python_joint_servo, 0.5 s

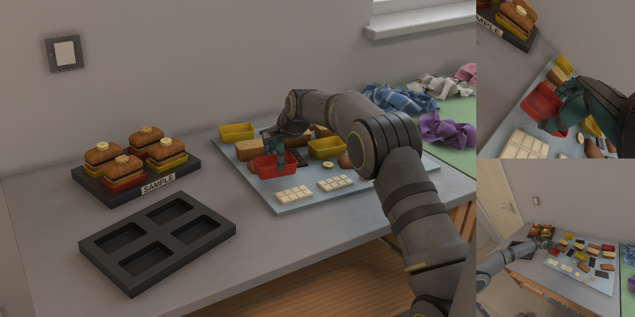R joints 6 51 -4 58 8 34 -7, 691 -68 85, 0 0 -100, 100 -9 0, 52, tips 13 7 105, 18 72 105, 4 72 105. Torso joints 535. Base. Camera -215 418 693, 79 -34 -51, -39 -92 1
arm.servo_j([0.098, 0.891, -0.070, 1.020, 0.140, 0.586, -0.130])
arm.gripper.move(0.052)
arm.move_thumb(0.013, 0.007, 0.105)
arm.move_index(0.018, 0.072, 0.105)
arm.move_middle(0.004, 0.072, 0.105)
torso.move(0.535)
base.move(0.000, 0.000, 0.000)

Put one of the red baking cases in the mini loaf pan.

arm.servo_j([-0.127, 0.638, -0.060, 1.423, 0.080, 0.439, -0.063])
arm.gripper.move(0.038)
arm.move_thumb(0.013, 0.012, 0.104)
arm.move_index(0.018, 0.069, 0.106)
arm.move_middle(0.004, 0.070, 0.105)
